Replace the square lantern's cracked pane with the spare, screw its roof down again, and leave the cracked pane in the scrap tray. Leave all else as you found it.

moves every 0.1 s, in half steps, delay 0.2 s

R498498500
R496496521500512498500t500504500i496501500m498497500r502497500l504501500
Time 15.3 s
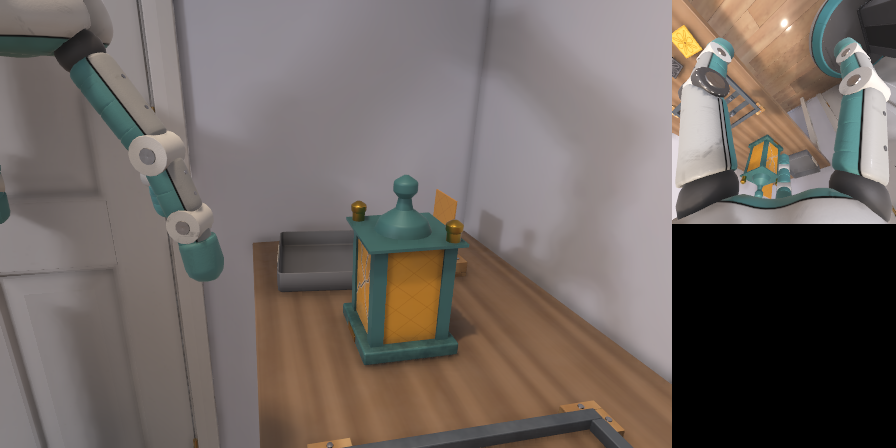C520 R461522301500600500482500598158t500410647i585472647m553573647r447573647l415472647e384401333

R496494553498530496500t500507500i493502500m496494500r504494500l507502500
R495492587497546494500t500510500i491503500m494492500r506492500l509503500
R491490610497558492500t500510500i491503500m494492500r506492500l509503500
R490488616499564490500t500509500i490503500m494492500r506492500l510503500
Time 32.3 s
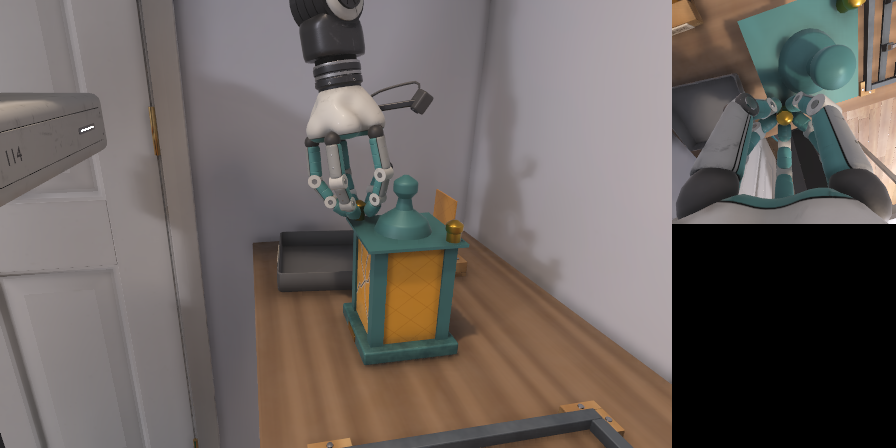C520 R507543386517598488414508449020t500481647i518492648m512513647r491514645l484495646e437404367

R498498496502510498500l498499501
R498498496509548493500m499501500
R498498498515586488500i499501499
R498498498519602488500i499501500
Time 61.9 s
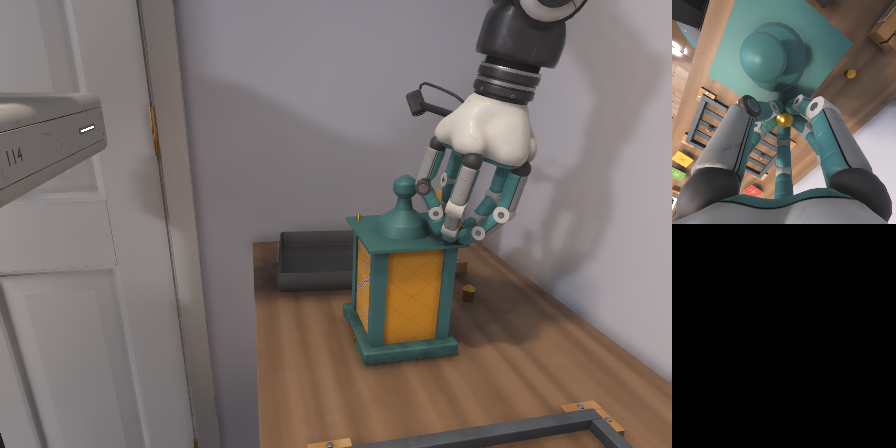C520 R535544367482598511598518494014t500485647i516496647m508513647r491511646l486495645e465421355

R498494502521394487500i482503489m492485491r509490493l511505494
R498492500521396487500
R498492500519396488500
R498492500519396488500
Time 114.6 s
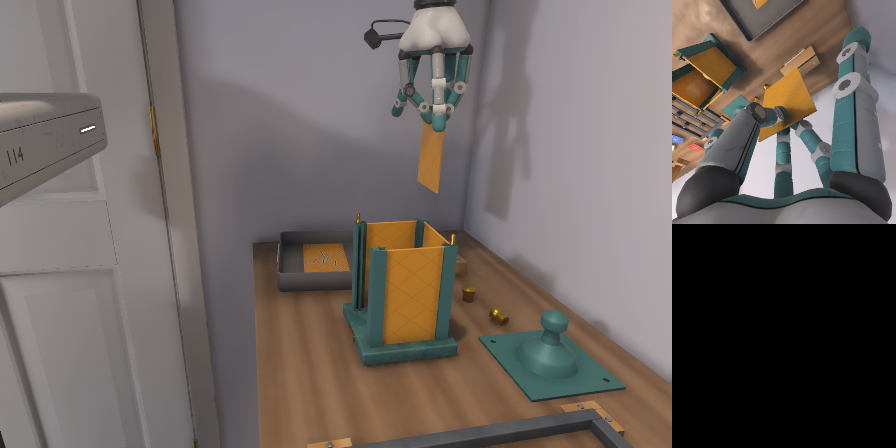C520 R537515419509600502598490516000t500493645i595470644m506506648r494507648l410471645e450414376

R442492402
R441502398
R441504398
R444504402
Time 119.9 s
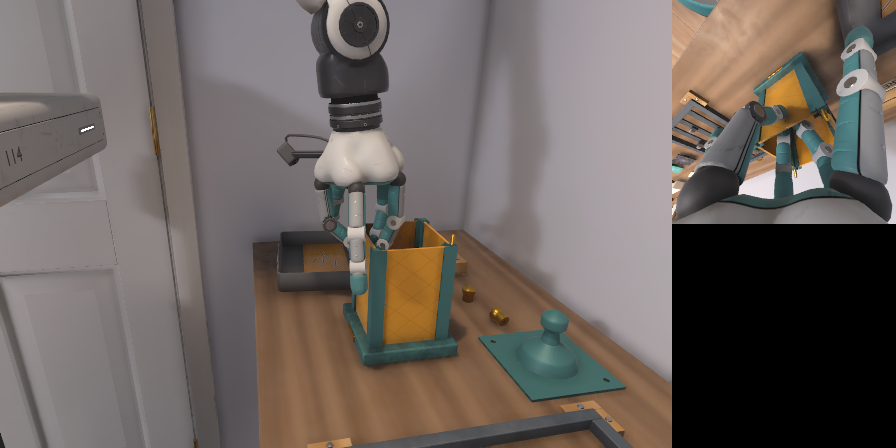C520 R510554375511599502598489516005t500492645i595470643m507509648r492509648l411471645e446407361

Ri512496491r497505499l484495490
Rt500495501i512496491l485495490
Ri508497493l489496492
Rt500501500i507498494l493498494
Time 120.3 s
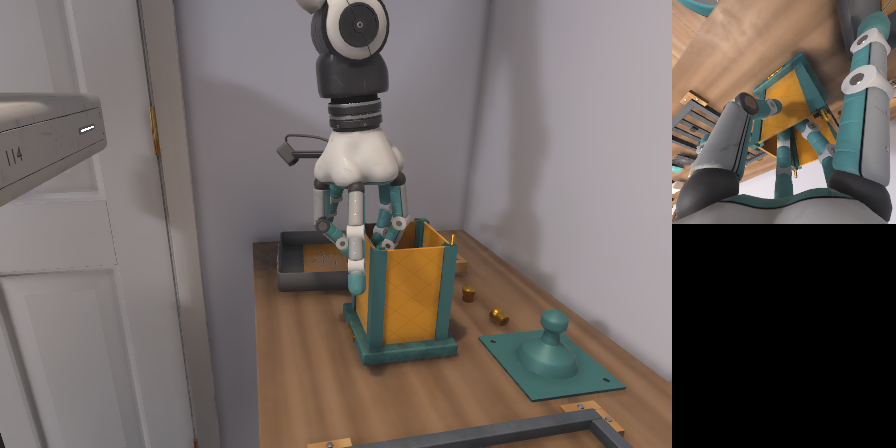C520 R510554375511599502598489516020t500481646i606466636m511514647r489514647l395466635e446407361

R500490496
R500478496l498499498
R498464498
R500456500500500502500
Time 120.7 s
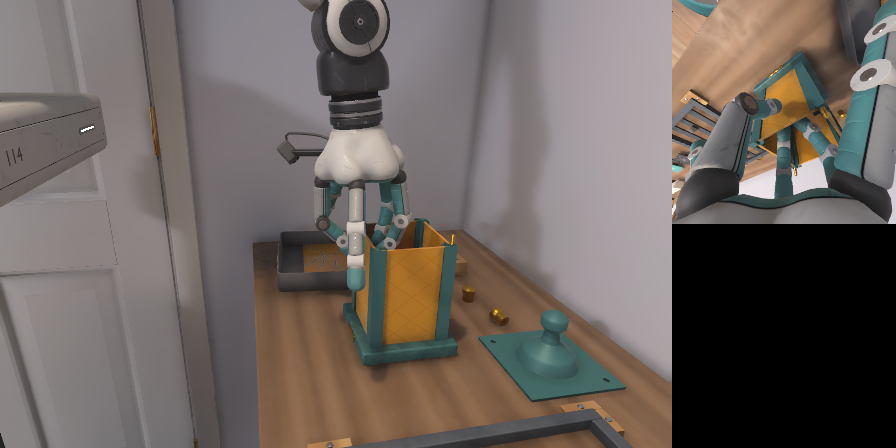C520 R510552375511599502598489516020t500482646i612464630m511515647r489515647l389464630e446407361

R506446499501498506500
R516434500499498512500
R518434502498500514500
R516446500497500512500
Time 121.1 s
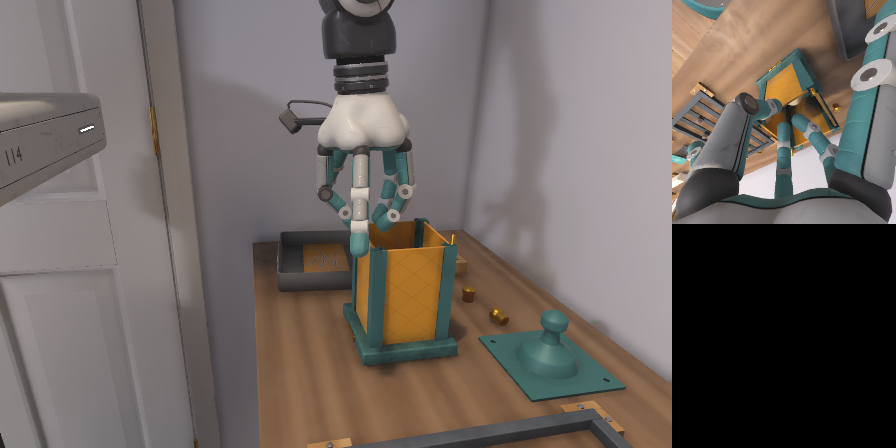C520 R511540375506600502598494516020t500482646i612464630m511515647r489515647l387463629e439403359

R510464499497498508500
hold
R498496498500500500500
R498500498
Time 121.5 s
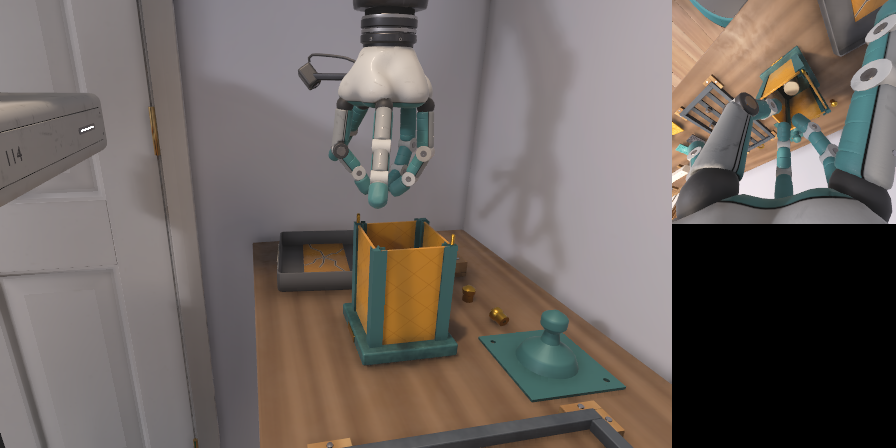C520 R514532375500600500599500517020t500482646i612464630m511515647r489515647l387463629e438403359

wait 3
R498500498
hold
hold
R500498498
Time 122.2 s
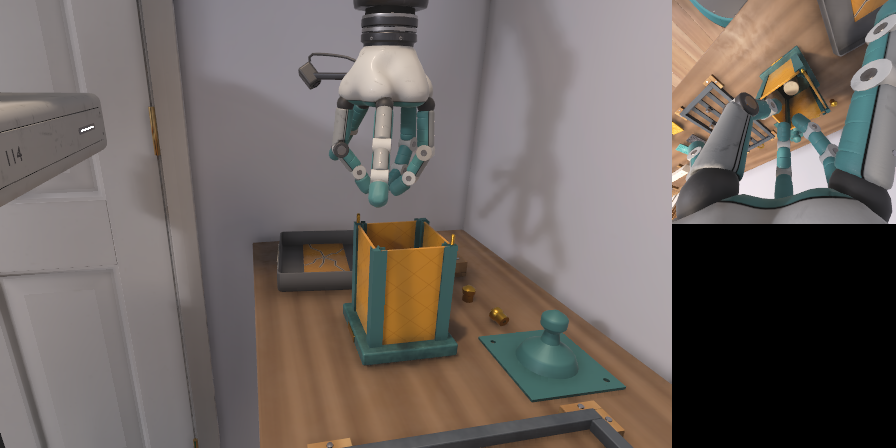C520 R514532375500600500599500517020t500482646i612464630m511515647r489515647l387463629e438403359

hold
Rt500499500
Rt500489504i497501502m506508503r494508503l504501503
Rt500467508i488504509m519527507r481527507l512504510
Rt500452505i480506513m533546503r467546503l521507514
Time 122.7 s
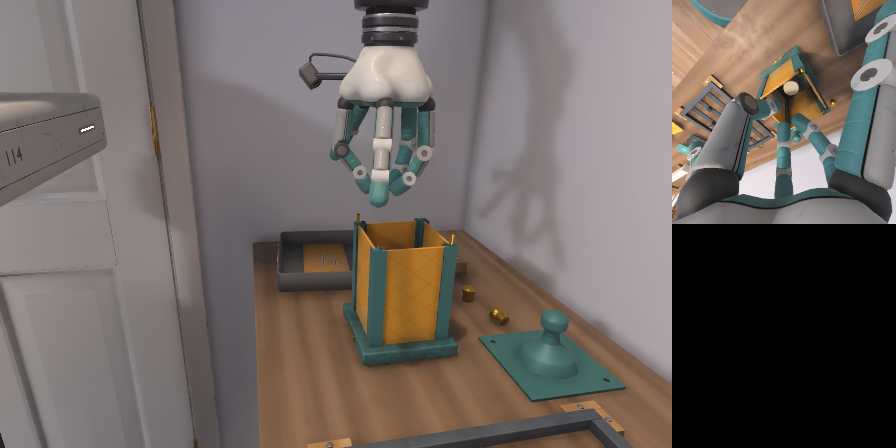C520 R514532375500600500599500517021t500482647i612464630m511515647r489515647l387463629e439403359

Rt500445498i478507514m535549497r465549497l523508514
Rt500459493i484505509m525535493r474535493
Rt500474493
Rr495507497
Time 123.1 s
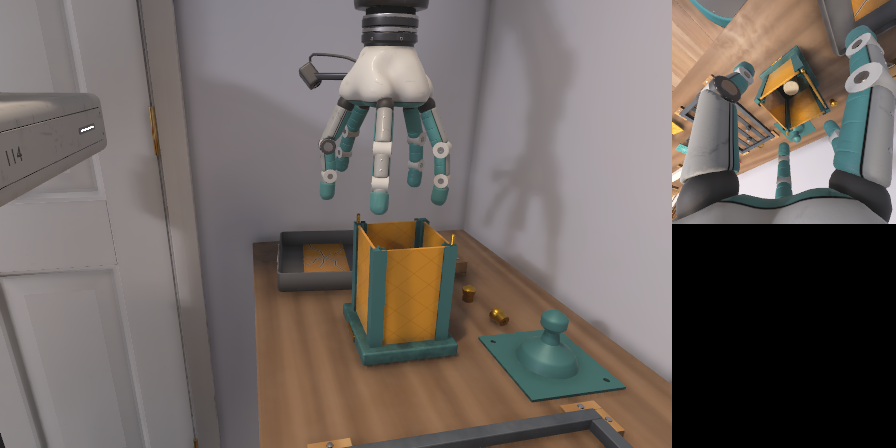C520 R514532375500600500599500517134t500426652i592470644m545562652r456561651l409470644e439403359

hold
hold
R523498493t500509500i497501500m499498499r501498499l503501500
R553500486t500513500i493502500m497495499r504495499l506502500
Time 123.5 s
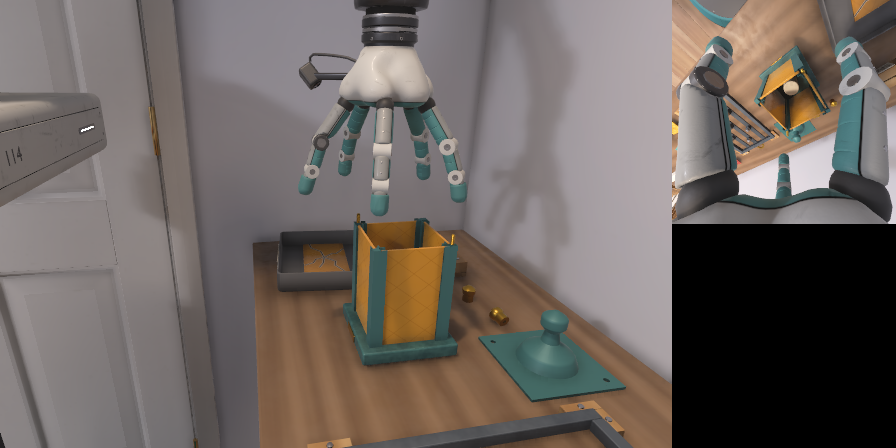C520 R514532375500600500599500517158t500409646i586472646m552573647r447572647l414472646e439403359

R582500478t500512500i491503500m495493500r505493500l509503500
R597498472t500509500i490503500m494492500r506492500l510503500
R605498471t500506500i490503500m494492500r506492500l510503500
R605498471t500505500i490503500m494491500r506491500l510503500
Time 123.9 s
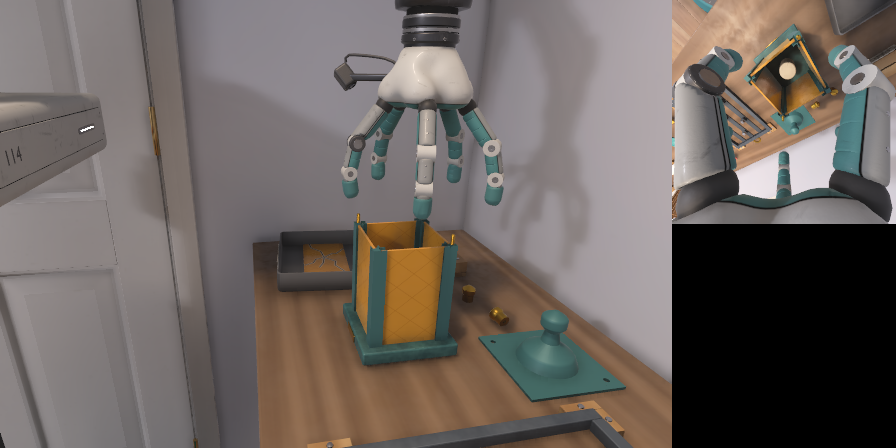C520 R527533372500600500599500517146t500422647i578475647m548566647r452566647l422475647e446407359

R605498471t500504500i490503500m494491500r506491500l510503500
R605502471t500505500i489504500m493491500r507491500l511504500
R600520474t500506500i489504500m493491500r507491500l511504500
R588542477t500507500i489504500m493491500r507491500l511504500
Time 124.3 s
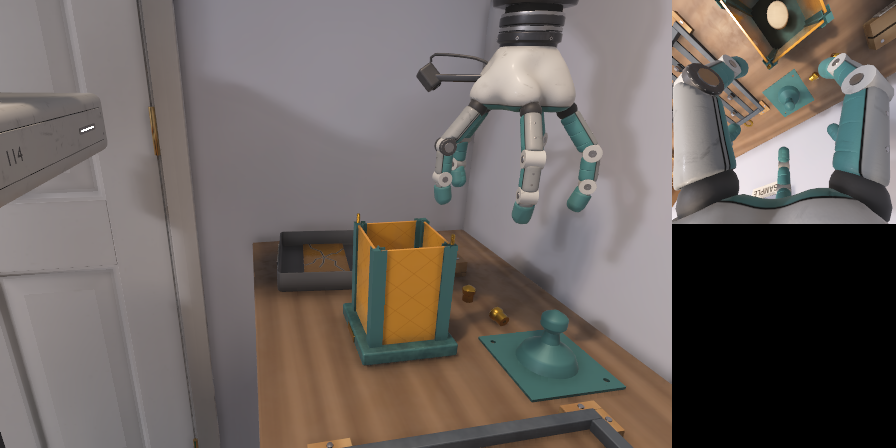C520 R550533366499600500599501517124t500428647i566478647m541556647r459556647l434479647e461418357

R557568485t500508500i489503500m493490500r507490500l511503500
R523584491t500508500i489503500m493490500r507490500l511503500
R504574498t500508500i489503500m493490500r507490500l511503500
R498552498t500508500i489504500m493491500r507491500l511504500
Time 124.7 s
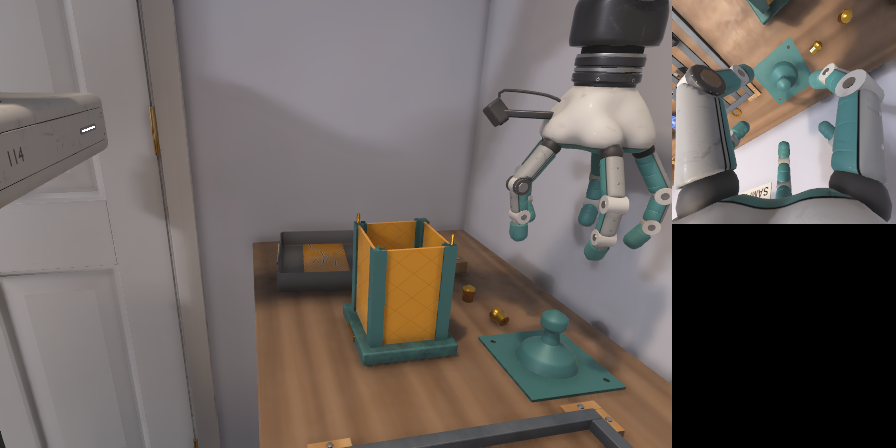C520 R567544362499600500599501517100t500437647i553483647m532545647r467545647l447483647e475434356

R498526500t500509500i489504500m493491500r507491500l511504500
Rt500510500i489504500m493490500r507490500l512504500
R498498498t500511500i489504500m493490500r507490500l512504500
Rt500511500i493502500m496494500r506491500l507502500
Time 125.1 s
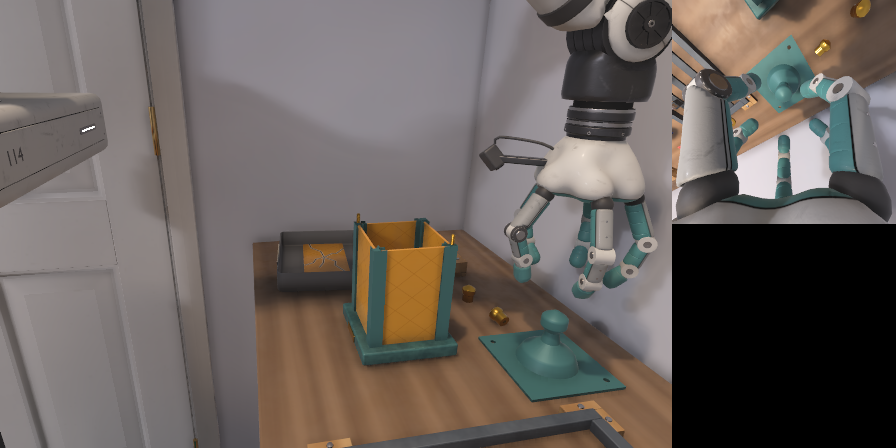C520 R567554362500600500599500517075t500448647i540487647m524534647r476534647l460487647e479440356

R498498498t500511500i494502500m497496500r503496500l505502500
Rt500511500i495501500m498497500r502497500l504501500
Rt500511500m498497500
Rt500505498i491503497m495492497r505493497l509503497
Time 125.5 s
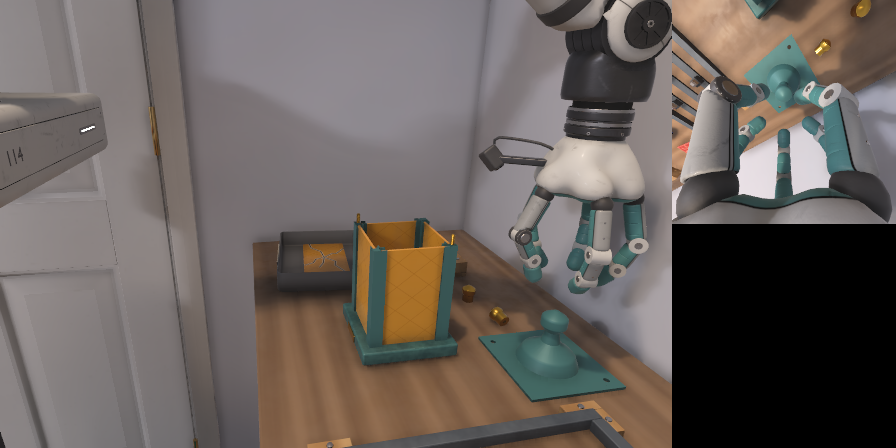C520 R567554362500600500599500517052t500461647i531490647m519526647r482525647l469490647e478440356

Rt500501500i499500500m499499500r501499500l501500500
Rt500501500i500500499m500499500l500500499
Rt500502501i503499501m502503501l497499501
R498496500
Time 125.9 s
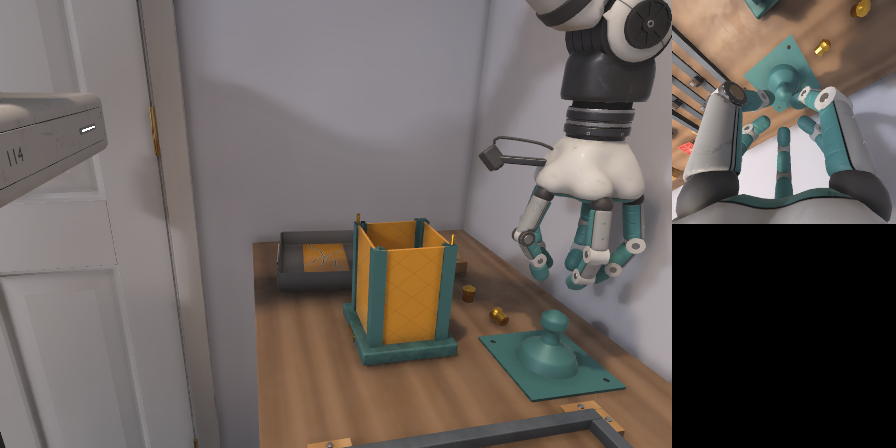C520 R567554362500600500599500517042t500468646i526491646m516522646r484522646l474491646e479440356

Rr499501500
hold
hold
R498518498
R496538499
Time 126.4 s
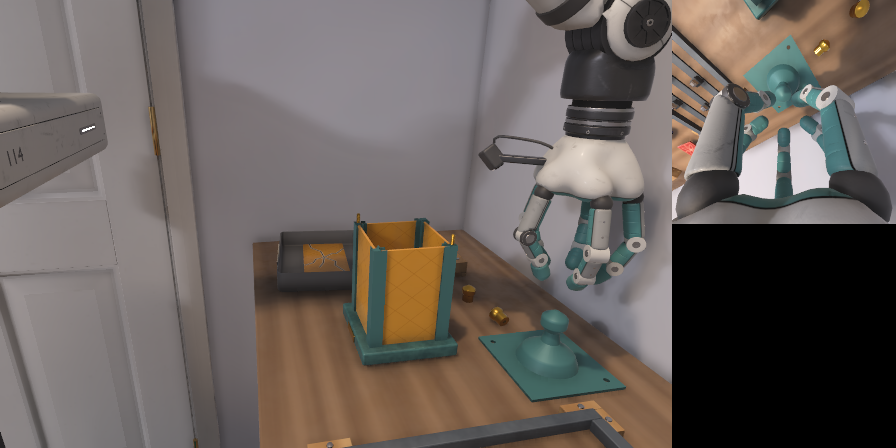C520 R567554362500600500599500517043t500471647i527491647m518524647r483523647l472491647e478440356

R496556499
R498560498500498500500
R498556498
R498548498
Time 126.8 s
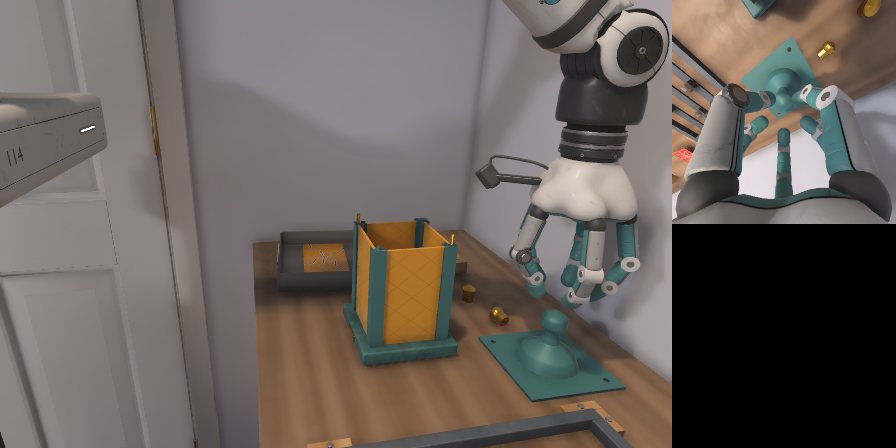C520 R566561362500600500599500517043t500471647i527491647m518524647r483524647l472491647e480443356

R498540498
R498534498
R498518500
hold
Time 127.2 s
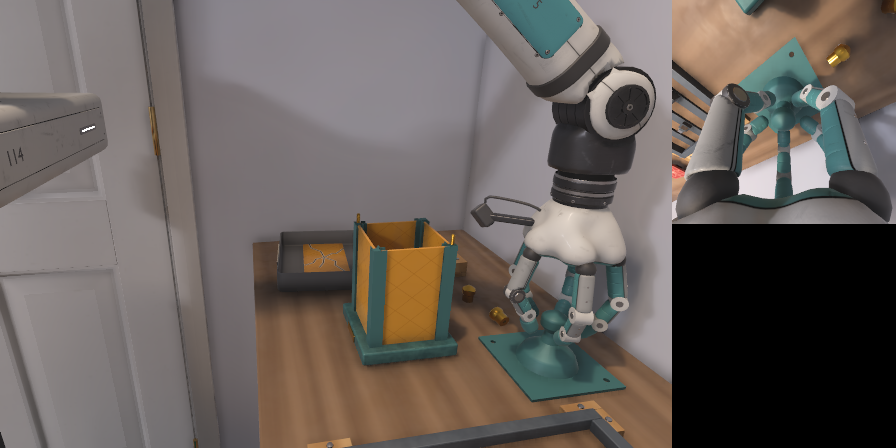C520 R566572362500600500598500518043t500471647i527491647m518524647r483524647l472491647e484450356

hold
Rt500502500i498501500m499499500r501499500l502501500
Rt500505500i495502500m497496500r503496500l505502500
Rt500505500
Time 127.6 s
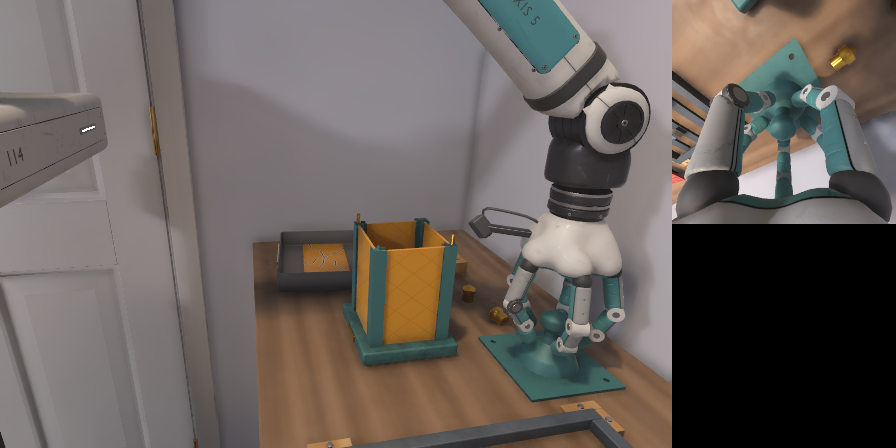C520 R566575362500600500598500518043t500471647i527491647m518524647r483524647l472491647e484452357

Rt500505500i495502500m497496500r503496500l505502500
Rt500505500i495502500m497496500r503496500l505502500
Rt500505500i495502500m497496500r503496500l505501500
Rt500505500i495502500m497496500r503496500l505501500
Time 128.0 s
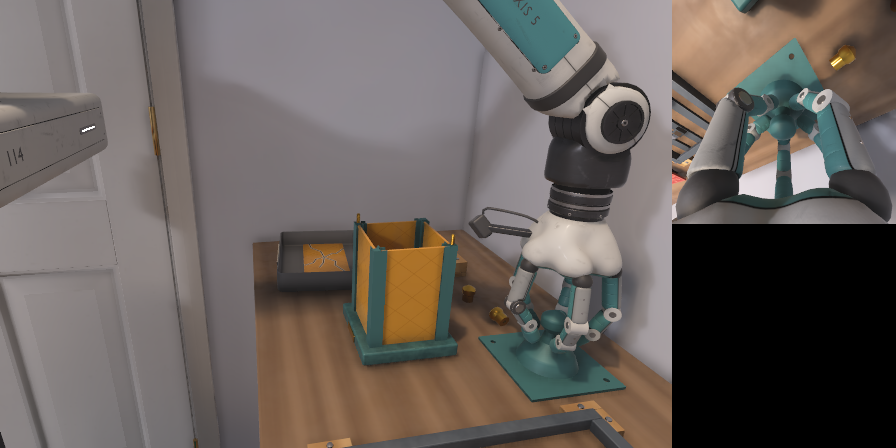C520 R566575362500600500598500518032t500477647i522493647m515520647r486520647l477493647e484452357

Rt500505500i495502500m497496500r503495500l505501500
Rt500505500i495502500m497496500r503495500l505502500
Rt500506500i494502500m497495500r504495500l505502500
Rt500506500i494502500m497495500r504495500l501501500
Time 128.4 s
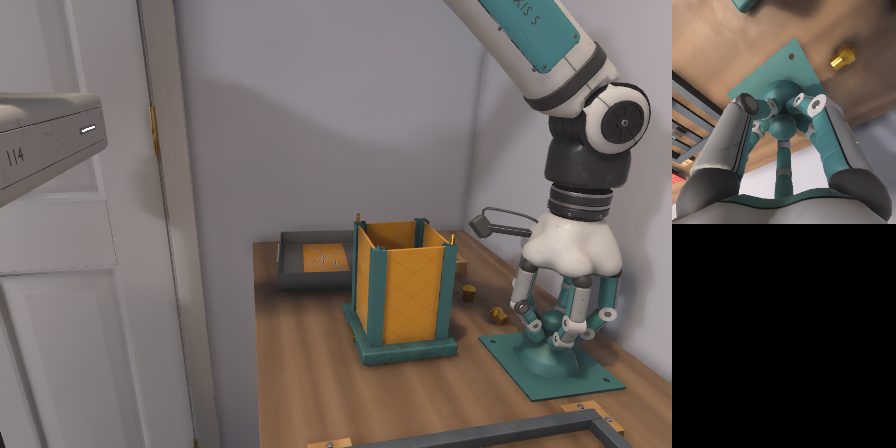C520 R566575362500600500598500518021t500483647i517495647m511516647r489515647l483494647e484452357

Rt500500499i496501499m496495499r501499499l500500499
Rt500506496i492502495m495494496r505492495l509503495
Rt500516490i479506486m488483487r514481485l523507486
Rt500521488i474508481m485479482r518476480l529509481
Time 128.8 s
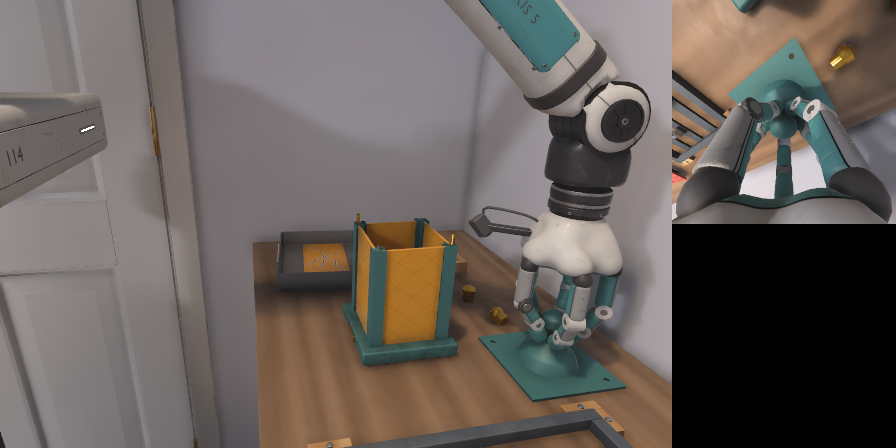C520 R566575362500600500598500518015t500485648i513496648m509512648r490514648l484495647e484452357

Rt500520488l527509481
Ri474508481m485480482
Rt500520488m484479482r516475480l527509481
Rt500520487i473508480m484479481r517475479
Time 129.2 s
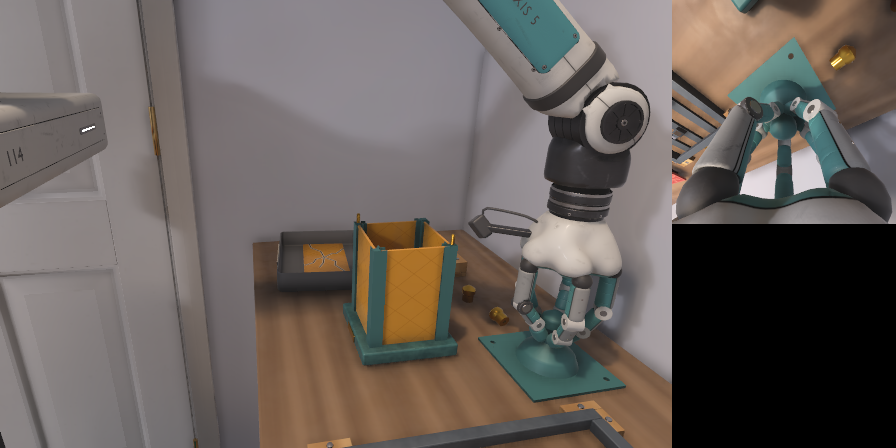C520 R566575362500600500598500518012t500487646i512497647m508511646r491513647l486495647e484452357

Ri473509479m483478480r517474478l528509480
Rt500521487i472509479l529509479
R498496498t500522486i471509478m482477479r518473477l530510478
R498486498t500522485i471509477m482477478r518472476
R500472498i470509476m482476477r518472475l531510477
R500454498t500523484i469510474m481475475r520470473l532510474
R498436498t500525482i467510471m480473472r521468470l535511471
R498412498i467510472
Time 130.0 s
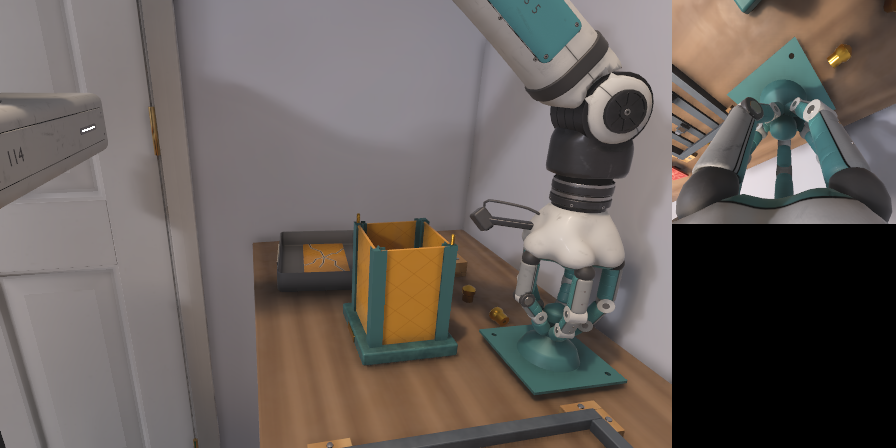C520 R566571362500600500598500518012t500487646i512497646m508511646r491513647l486496647e483450356

R498394498l534511472
R500382500
R498380500
R486382502
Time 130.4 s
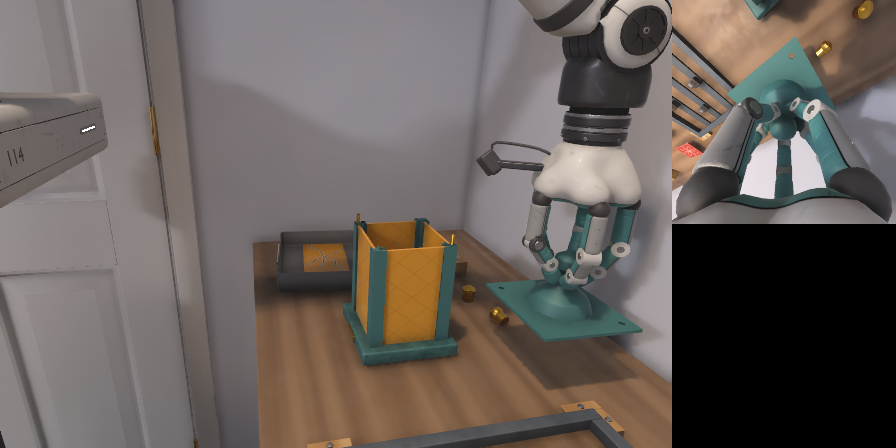C520 R566549362500600500598500518011t500488646i511497646m508511646r491513647l486495647e477437356

R470392506
R436430518
R403468530
R387494534
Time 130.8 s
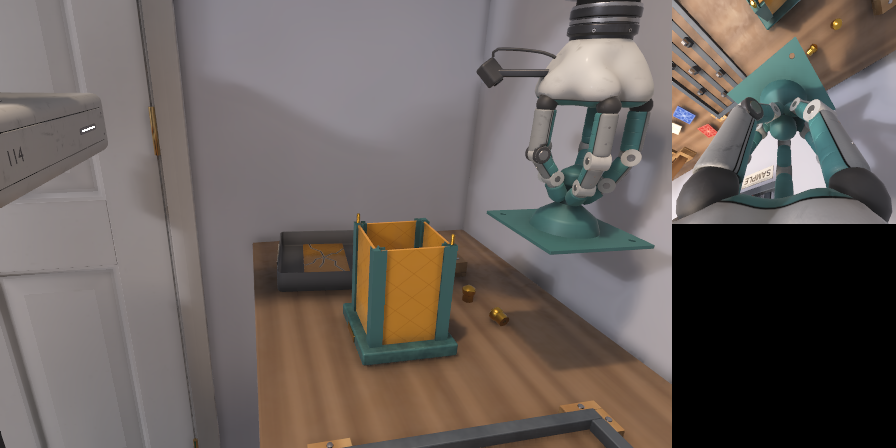C520 R560528364500600500598500518011t500488646i511497646m508511646r491513647l486495647e466423356

R387500534
R387506534
R393504531
R410502525
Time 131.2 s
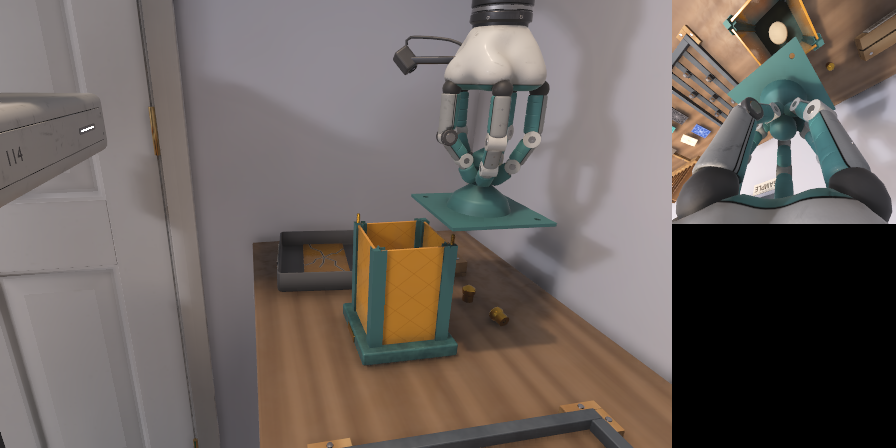C520 R536528372501600500598500518011t500488646i511497646m508511646r491513647l486495647e451410359

R434502518
R465500508
R488498501
hold
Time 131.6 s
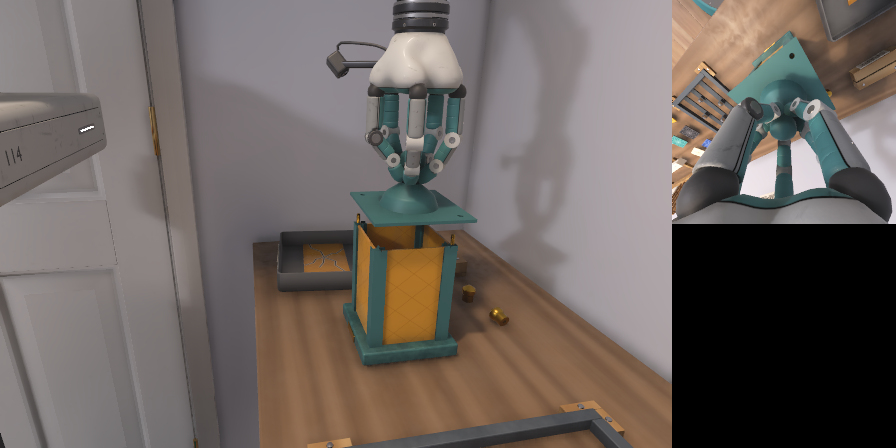C520 R521529377500600500598500518011t500488646i511497646m508511646r491513647l486495647e442405360

hold
hold
R498506498498502498500t499525483m479473473r520468470l534512472
R496516499498502496500
R496520499498500496500
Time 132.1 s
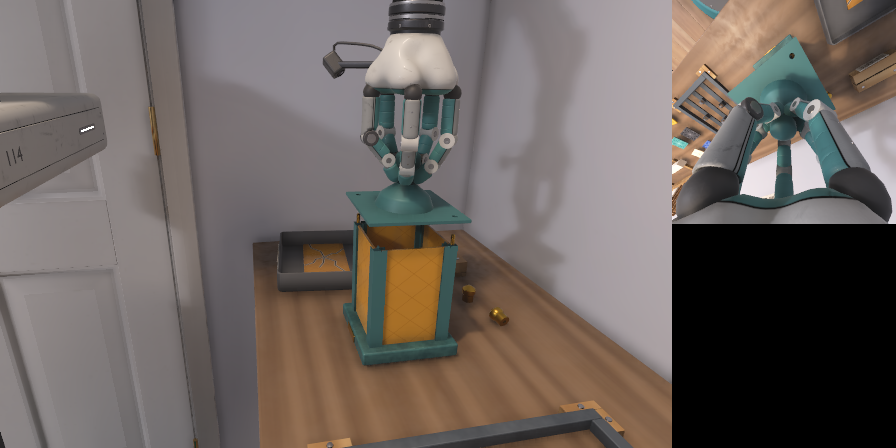C520 R521529377500600500598500518011t500488646i511497646m508511646r491513647l486495647e442405360

R498514498
R498510498
R498510498
R500510498
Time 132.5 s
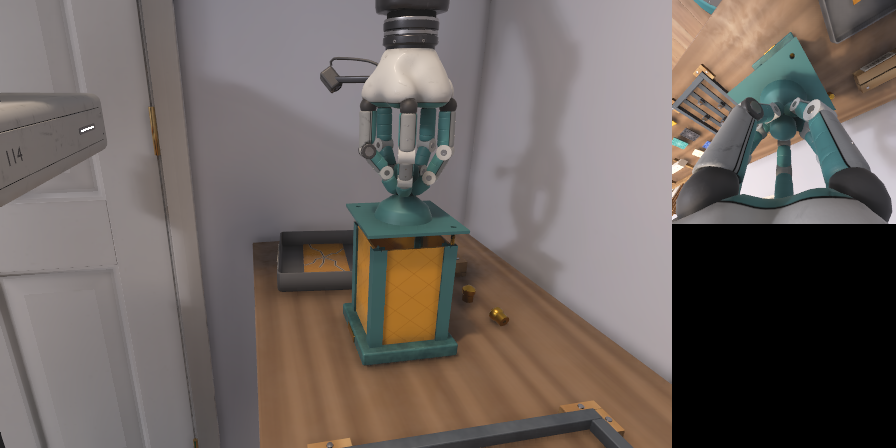C520 R521533377502600498598498517011t500488646i511497646m508511646r491512647l486495647e443406361

R500510498
R498510496
R498508496
R498504498t499525483i468510473r520467469
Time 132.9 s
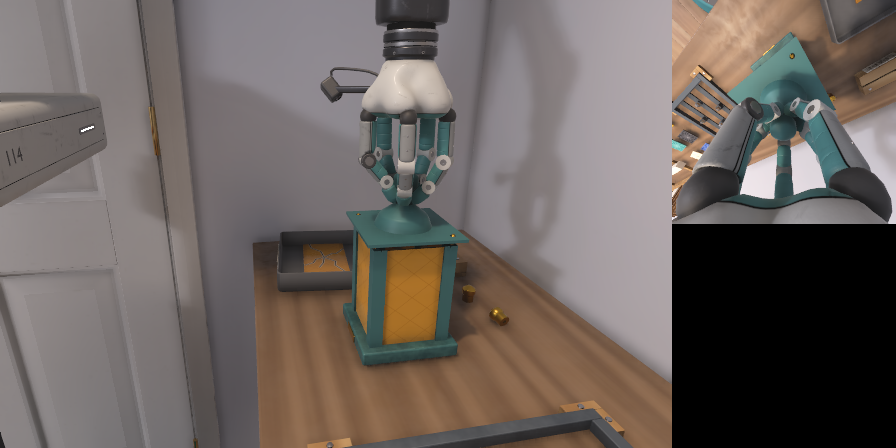C520 R521536377502600498598498517011t500488646i511497646m508511646r491512647l486495647e445406361

hold
hold
hold
hold
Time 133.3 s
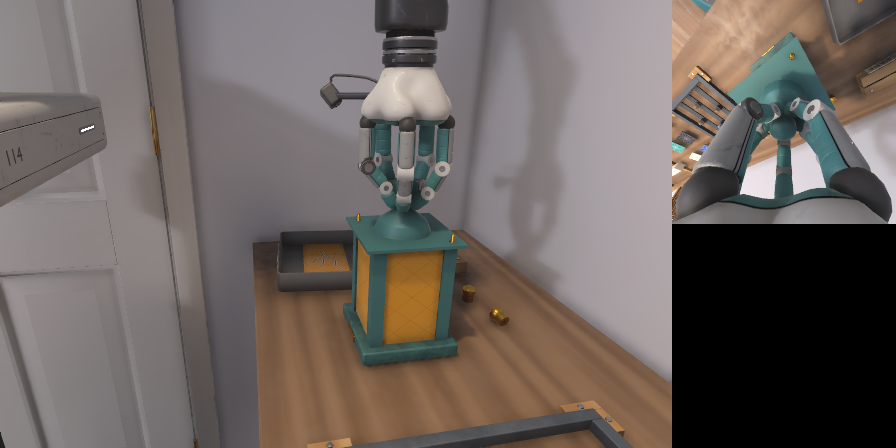C520 R521537377502600498598498517012t500487646i512497646m508511646r491513647l486495647e445407361

Rt499519488i474507481m484479481r516474478l527510480
Rt500507497i491503495m494492495r506490495l510504495
Rt500499500i501500500m500501500r499500500l500500501
Rl499500500
Rt500500499m500500499r500500499
Rt500500499i500500499m500500499r500500499l500500499
Rt500498499i502499499m501502499r499502499l498499499
Rt500493500i508497500m504505500r497505499l494498499
Rt500489500i511496500m506508500r494508499l490497499
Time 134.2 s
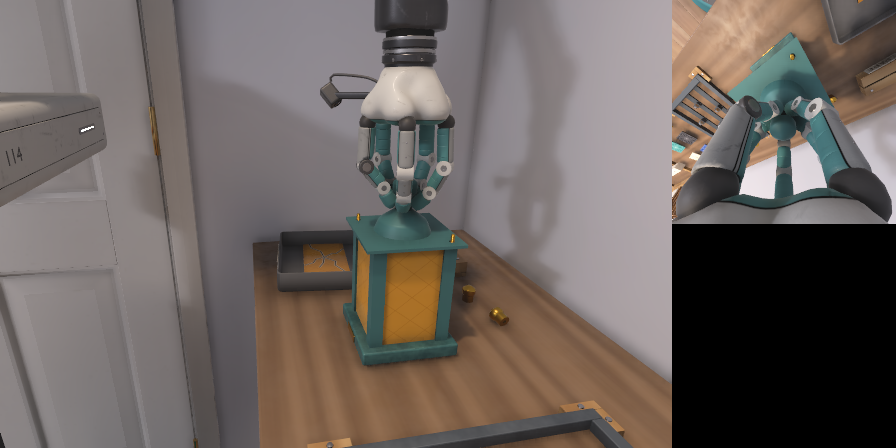C520 R521537377502600498598498517017t500485646i514496646m509513646r489515647l483495647e445407361

Rt500488501i512496501m507509501r494508500l489497500
Ri509497500
Rt500496500m503504500l496499500
hold
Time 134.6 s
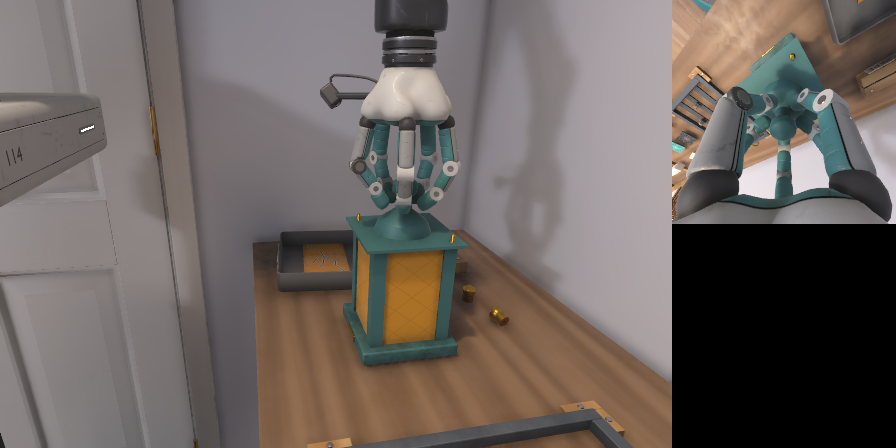C520 R521538377502600498598498517039t500472647i526492647m516522647r484523647l473491646e445407361

Rm501501500
R500496498
R500482498
R498464496
R498452496
